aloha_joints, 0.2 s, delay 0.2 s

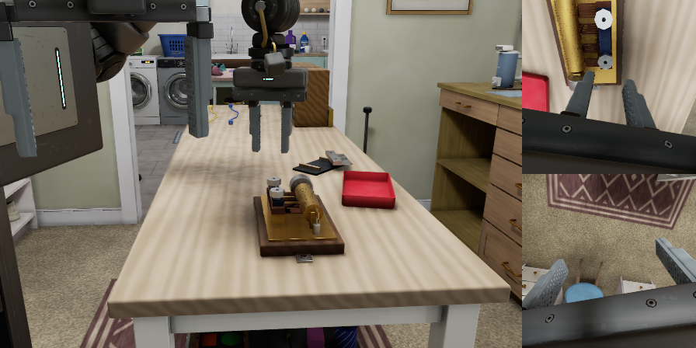R joints 146 28 -134 101 -70 44 -164, 500 -291 240, 0 0 -100, 71 71 0, 110. L joints 133 12 -127 108 -52 32 -80, 491 124 130, 0 0 -100, -99 -12 0, 36. Torso joints 636. Camera 700 -572 307, -29 91 -30, 95 31 0
[2.323, 0.210, -2.221, 1.884, -0.910, 0.566, -1.399, 0.33, 2.549, 0.492, -2.343, 1.762, -1.218, 0.772, -2.856, 1.00, 0.636]

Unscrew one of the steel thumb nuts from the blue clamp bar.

[2.288, 0.197, -2.221, 1.873, -0.911, 0.536, -2.166, 0.33, 2.549, 0.492, -2.343, 1.762, -1.217, 0.771, -2.855, 1.00, 0.637]
